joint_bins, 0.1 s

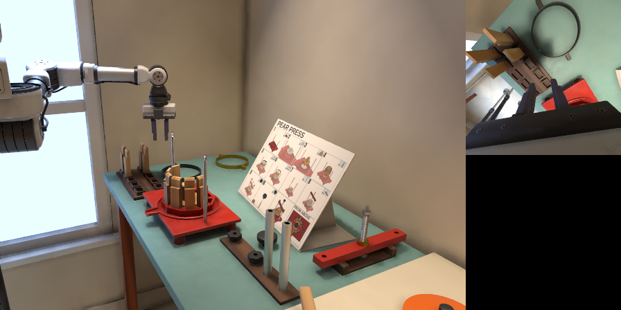R joints -79 104 90 98 77 88 -82, 695 255 946, 0 1 -100, 90 -45 0, 30. Torso joints 609. Base. Camera 228 -1065 1349, 48 82 -32, 87 -50 2

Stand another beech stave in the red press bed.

122 127 131 123 128 127 115 69 128 128 128 128
